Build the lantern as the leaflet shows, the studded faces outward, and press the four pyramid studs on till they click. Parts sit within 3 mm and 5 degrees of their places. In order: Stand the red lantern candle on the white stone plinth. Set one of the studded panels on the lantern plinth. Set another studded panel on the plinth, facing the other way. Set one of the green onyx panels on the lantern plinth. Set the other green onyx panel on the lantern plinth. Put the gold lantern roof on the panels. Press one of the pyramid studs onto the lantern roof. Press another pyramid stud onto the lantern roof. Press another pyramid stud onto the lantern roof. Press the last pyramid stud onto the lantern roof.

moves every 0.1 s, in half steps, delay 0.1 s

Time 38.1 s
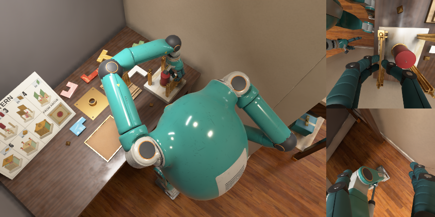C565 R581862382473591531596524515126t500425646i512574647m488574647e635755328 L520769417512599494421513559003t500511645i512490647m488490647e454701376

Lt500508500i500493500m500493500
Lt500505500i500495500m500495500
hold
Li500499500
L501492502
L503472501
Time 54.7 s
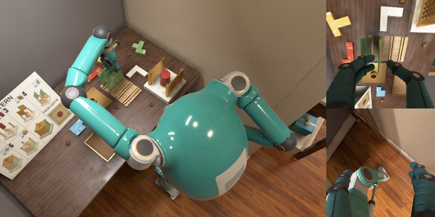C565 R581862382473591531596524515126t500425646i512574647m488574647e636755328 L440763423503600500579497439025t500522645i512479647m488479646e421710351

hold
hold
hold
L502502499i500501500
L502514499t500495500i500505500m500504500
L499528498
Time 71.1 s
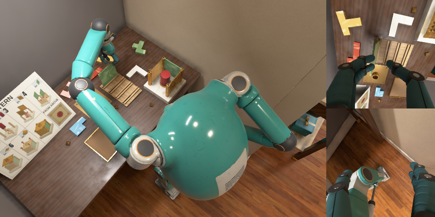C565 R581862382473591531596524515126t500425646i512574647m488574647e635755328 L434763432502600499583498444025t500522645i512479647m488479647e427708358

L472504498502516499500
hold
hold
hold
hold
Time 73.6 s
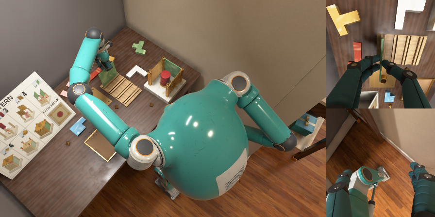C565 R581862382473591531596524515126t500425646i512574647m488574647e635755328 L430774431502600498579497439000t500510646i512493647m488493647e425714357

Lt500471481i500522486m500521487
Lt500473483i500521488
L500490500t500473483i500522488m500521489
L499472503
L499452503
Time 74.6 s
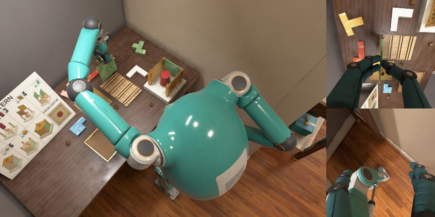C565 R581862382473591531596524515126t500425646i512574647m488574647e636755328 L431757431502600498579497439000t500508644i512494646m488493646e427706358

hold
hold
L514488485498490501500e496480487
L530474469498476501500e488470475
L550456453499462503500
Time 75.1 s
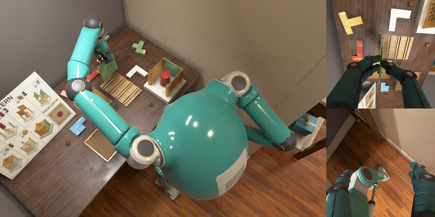C565 R581862382473591531596524515126t500425646i512574647m488574647e635755328 L434755427502600498584497446000t500508644i512494646m488493646e426702355

L565444441497450503500
L577434438497442505500
L582434442497438505500
L587434449497438503500
L592438458497438503500
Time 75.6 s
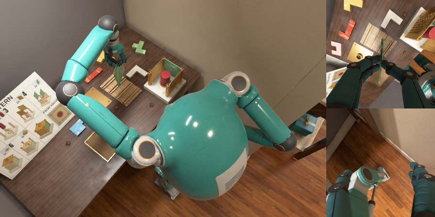C565 R581862382473591531596524515126t500425646i512574647m488574647e636755328 L455738412500600497600500495000t500508644i512494646m488493646e425689346

L595458469497436505500e537446503
L601482480497434505500e545452515
L604494492499434504500e553460527
L605496500499434504500
L604500509499436504500
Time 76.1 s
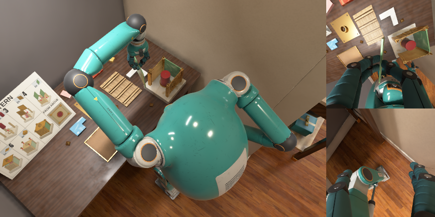C565 R581862382473591531596524515126t500425646i512574647m488574647e635755328 L482732407498600495584505553000t500508644i512494646m488493646e438677351

L600502516500440506500
L579508517501454504500
L552512513501470502500
L523510507500484500500
hold
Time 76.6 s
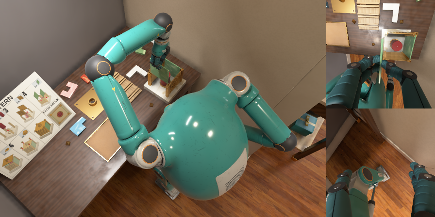C565 R581862382473591531596524515126t500425646i512574647m488574647e635755328 L500734410496600494559507580000t500508644i512494646m488493646e452673359

L500498500502500499500
hold
L498500501
L494506508
L490514514
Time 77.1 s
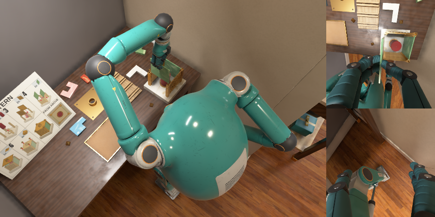C565 R581862382473591531596524515126t500425646i512574647m488574647e635755328 L500735411497600495559506580000t500508644i512494646m488493646e452673359

L493518511501500502500
L497518503
L500512500
hold
hold
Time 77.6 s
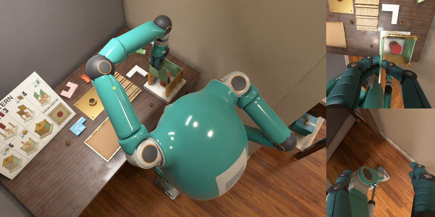C565 R581862382473591531596524515126t500425646i512574647m488574647e635755328 L499739412496600495559507580000t500508644i512494646m488493646e452675361

hold
L500500500
L500504500
L500508500499498498500
L500508500
L498506501500500500500
L500508500
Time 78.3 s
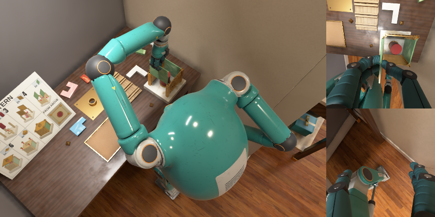C565 R581862382473591531596524515126t500425646i512574647m488574647e635755328 L499740413496600495559506581000t500508644i512494646m488493646e451676361

hold
L500502500
hold
hold
L501518502498500501500e504502505
L503538501
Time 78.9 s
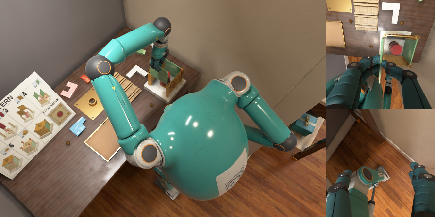C565 R581862382473591531596524515126t500425646i512574647m488574647e636755328 L499743413496600494559507581000t500508644i512494646m488493646e451676362

L503552503498500501500
L501558502498500501500
L501562502
L502568499
L502564499
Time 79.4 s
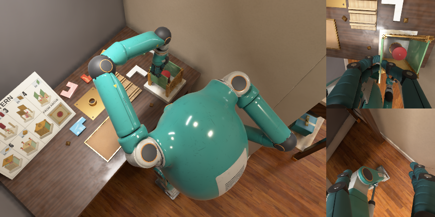C565 R581862382473591531596524515126t500425646i512574647m488574647e635755328 L499759413496600493559508580000t500508644i512494646m488493646e451684366

L500554500
L500540500
L500526500
L500512500
hold
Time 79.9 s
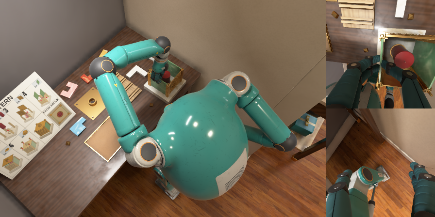C565 R581862382473591531596524515126t500425646i512574647m488574647e635755328 L499769413496600493559508580000t500508644i512494646m488493646e450688369

hold
L500502500t500486493i500512495m500511495
Lt500499500i500501500m500501500
Lt500501500i500499500m500499500
Lt500503500i500497500m500497500
Lt500503499i500497499m500497499
Lt500506500i500493500m500493500
Lt500506500
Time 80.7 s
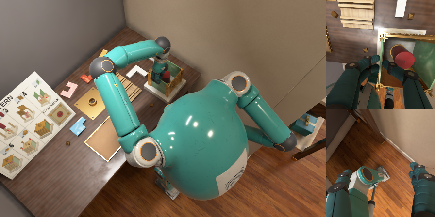C565 R581862382473591531596524515126t500425646i512574647m488574647e635755328 L499769413496600493559508580007t500513644i512489646m488489646e450688369

Lt500504501
hold
hold
L501486502e504486494
L501462502
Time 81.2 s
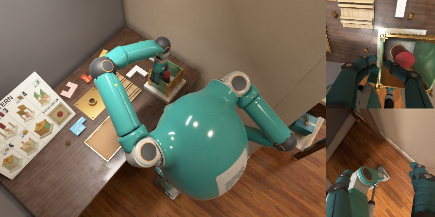C565 R581862382473591531596524515126t500425646i512574647m488574647e635755328 L499768413496600493559508580015t500517645i512485647m488484646e451687368

L482444497t500509500i500491500m500491500
L450436489t500517500i500483500m500483500
L417454483t500522500i500477500m500478500
L392486478502502499500m500483500
L381518475502502499500
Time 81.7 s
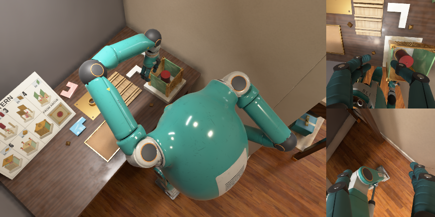C565 R581862382473591531596524515126t500425646i512574647m488574647e636755328 L483756410496600494559507580055t500537645i512464647m488465647e439683357

L383538475e429522443
L385548476502500499500e436528445
L388550477502502499500t500501500e441534446
L390554477502502499500e447534446
L388552477e454534448
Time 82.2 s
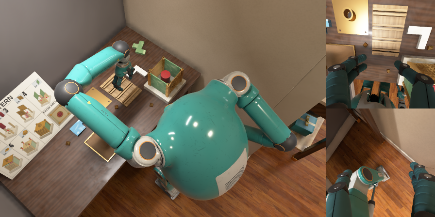C565 R581862382473591531596524515126t500425646i512574647m488574647e636755328 L452769404497600496560505580062t500540645i512461647m488461647e422691342

L388552479502500499500e459536450
L388554477502502499500e462536453
L390550478502502499500
L392554478502500499500
L408544481502500499500
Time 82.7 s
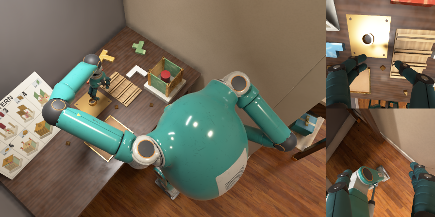C565 R581862382473591531596524515126t500425646i512574647m488574647e636755328 L421784398498600497561503579063t500540645i512461647m488461647e412701330

L432532486
L460520492
L482508497503500501500
hold
hold
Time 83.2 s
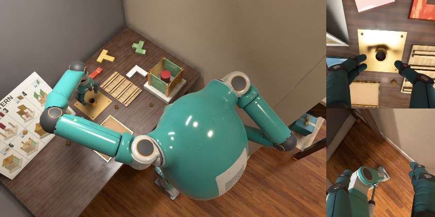C565 R581862382473591531596524515126t500425646i512574647m488574647e635755328 L411788396498600498561502579063t500540645i512461647m488461647e410705327

hold
hold
hold
L503500501
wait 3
L497518499t500499500i500501500m500501500
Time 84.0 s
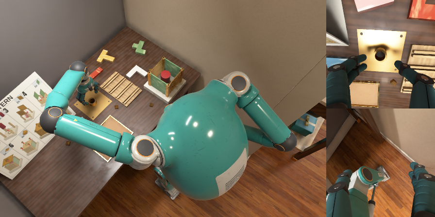C565 R581862382473591531596524515126t500425646i512574647m488574647e635755328 L411788396498600498561503579063t500540645i512461647m488461647e410705327

L497536497499502498500t500491499i500507499m500507499
L497544499t500497500i500503500m500503500
L498538501t500492499i500506499m500506499
L499536498t500501500i500501500m500500501
L500532500e501510510
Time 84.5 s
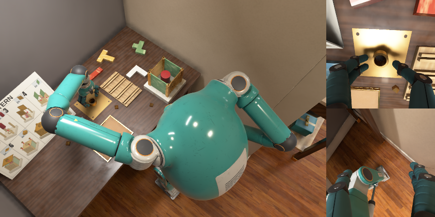C565 R581862382473591531596524515126t500425646i512574647m488574647e635755328 L411797395499600498562502578051t500534645i512466646m488466646e409710328

L500520500t500503501
Lt500501501
hold
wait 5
Lt500495500i500505501m500505500
hold
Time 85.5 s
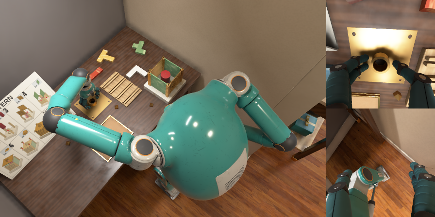C565 R581862382473591531596524515126t500425646i512574647m488574647e635755328 L411801395499600498562502579053t500536646i512466646m488465647e409711329

Lt500495500m500506500
Lt500494500i500506500m500506500
Lt500494500i500506500m500506500
Lt500494500i500506500m500506500
Lt500499500i500506500m500506500
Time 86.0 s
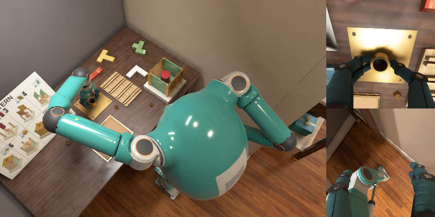C565 R581862382473591531596524515126t500425646i512574647m488574647e635755328 L411801395499600498562502579038t500528646i512474647m488473647e409711329

Lt500494498i500505498m500505498
Lt500482494i500513496m500513496
L500500500t500470487i500521492m500521492
L500490500t500468485i500523491m500523491
L499472498i500524491m500524491
L498448501t500470487
L501426502
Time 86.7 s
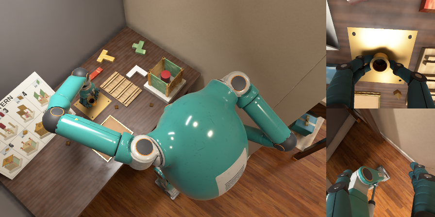C565 R581862382473591531596524515126t500425646i512574647m488574647e635755328 L411797395499600498562502579033t500525645i512476647m488475647e409708328

L501426502
L500442500
L502466499
L500482500
L500494500
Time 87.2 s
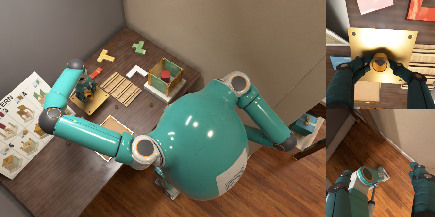C565 R581862382473591531596524515126t500425646i512574647m488574647e635755328 L411783395499600498562502578033t500525645i512476647m488475647e410703325

hold
hold
hold
L500472500
L500444500
L500410500e509458489
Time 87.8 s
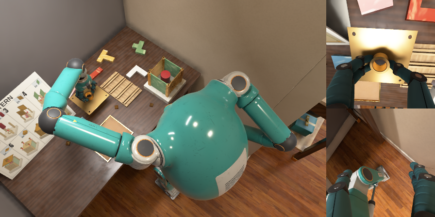C565 R581862382473591531596524515126t500425646i512574647m488574647e635755328 L411779395499600498562502579033t500525645i512476647m488475647e410700324

L506390500e515450489
L526384509e520446498
L552404511
L585432521
L611476525
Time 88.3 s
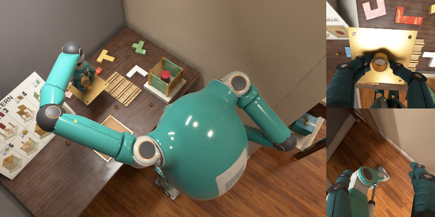C565 R581862382473591531596524515126t500425646i512574647m488574647e635755328 L418753397499600499562502579033t500525645i512476647m488475647e415688325

L622498528
L623500530500498500500e532478553
L621502531e538478559
L622500528e543480562
L622502528e548484564
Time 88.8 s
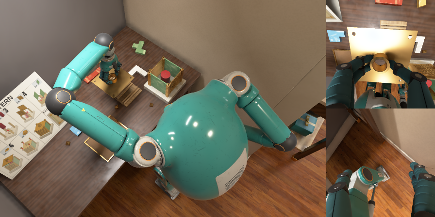C565 R581862382473591531596524515126t500425646i512574647m488574647e635755328 L451753405498600498561502579033t500525645i512476647m488475647e425683340

L622502528e555486566
L623500530e559490567
L620500529e568490567
L621500531502498499500e573492563
L620502529e581496562
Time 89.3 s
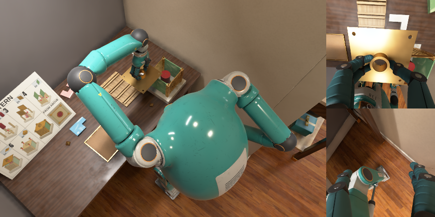C565 R581862382473591531596524515126t500425646i512574647m488574647e635755328 L485754413499600498561502579033t500525645i512476647m488475647e443680358

L620502529e585498557
L614502527e584504551
L588500520e569504537
L559498513e547502521
L529498505e522502510
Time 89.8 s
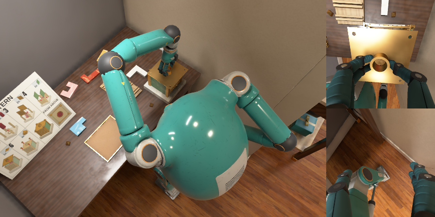C565 R581862382473591531596524515126t500425646i512574647m488574647e635755328 L514755419499600499561502580033t500525645i512476647m488475647e463681370

Le505502503
hold
hold
L488498510
L476502518500498500500
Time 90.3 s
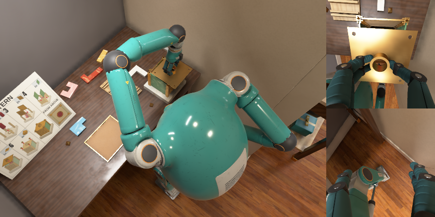C565 R581862382473591531596524515126t500425646i512574647m488574647e635755328 L516755420499600499561501580032t500525645i512476647m488475647e463682371

L468508525498498501500
L468510525
L478514517498500501500
L488514508
L496508501
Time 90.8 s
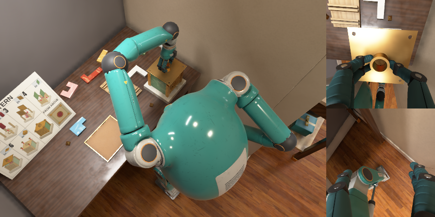C565 R581862382473591531596524515126t500425646i512574647m488574647e635755328 L509758425499600497560503580033t500525645i512476647m488475647e461686372

hold
L500498500
hold
hold
L502500499
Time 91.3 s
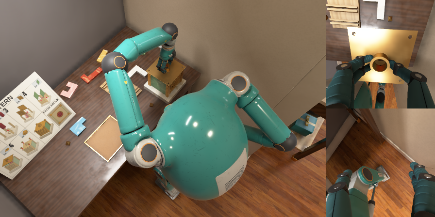C565 R581862382473591531596524515126t500425646i512574647m488574647e635755328 L508759425499600498560503580033t500525645i512476647m488475647e461686372

L502504499501498502500
L502508499
L500506500
L500506500
L500508500
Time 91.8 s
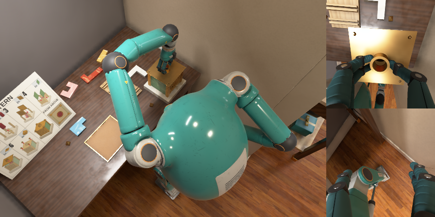C565 R581862382473591531596524515126t500425646i512574647m488574647e635755328 L508762425498600498559503581032t500525645i512476647m488475647e461687373

L500508500
L500506500
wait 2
L502502499t500475491i500520493m500520493
Lt500485496i500515496m500515496
Lt500504505i500496503m500494504
Lt500532506i500466504m500470504
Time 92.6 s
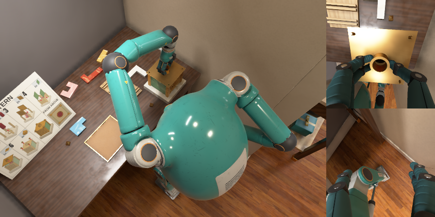C565 R581862382473591531596524515126t500425646i512574647m488574647e635755328 L508763425498600498559503581034t500526645i512476647m488475647e461688373

L500504500t500545501i500459502m500456501
Li500465499
Lt500527494i500478495m500476495
Lt500516494i500487496m500488496
Lt500511495m500494498
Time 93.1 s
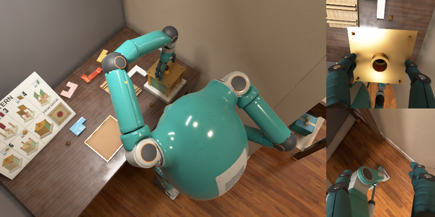C565 R581862382473591531596524515126t500425646i512574647m488574647e635755328 L509763425498600498559503581122t500571647i512432649m488431648e461688373

hold
L500496500t500495501i500503500m500504500
L500476500t500484502i500512500m500512500
L497454497500502500500t500484502
L476440483500506500500t500488500i500510499m500510499e481464473
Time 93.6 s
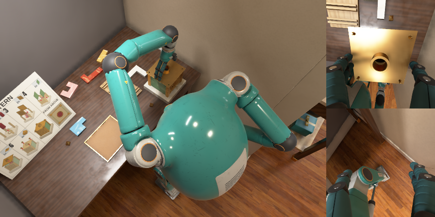C565 R581862382473591531596524515126t500425646i512574647m488574647e635755328 L508760425498600498559503581116t500568646i512435647m488435647e461686372

L450440463500512500500t500493499i500510499m500510499
L426460446499518498500t500495500i500511500m500511500
L408488435497520499500t500495500i500512500m500512500
L402504431497522499500t500494500i500512497m500513497
L402510429499524498500t500492500i500512494m500512494e412502421
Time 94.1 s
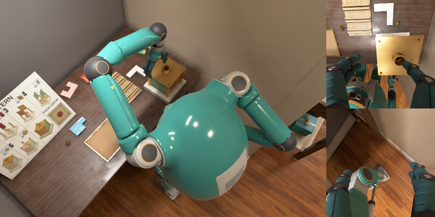C565 R581862382473591531596524515126t500425646i512574647m488574647e636755328 L491750413498600498570503571089t500557646i512451647m488451647e441680357

L404520430500522500500t500491500i500513487m500513487e419508419
L407528431498522501500t500491499i500512487m500512487e426518421
L407536433498522501500t500491495i500511490m500511490e432524419
L407538433500522500500t500491492i500509496m500509496e436530413
L407540433499522498500t500490489i500502499m500503499e444532409
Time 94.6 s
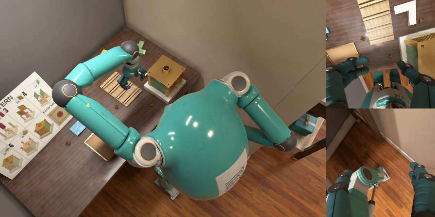C565 R581862382473591531596524515126t500425646i512574647m488574647e636755328 L464757394498600499584502555056t500543643i512471631m488471631e420685334

L407542433499520498500t500488488i500503499m500503499e453532406
L408540435500520500500t500490492m500502500
L410540434498522501500t500492496
L407540433498522501500t500500503i500502500m500502500
L407540433500522500500t500498502i500507498m500507498e488526403
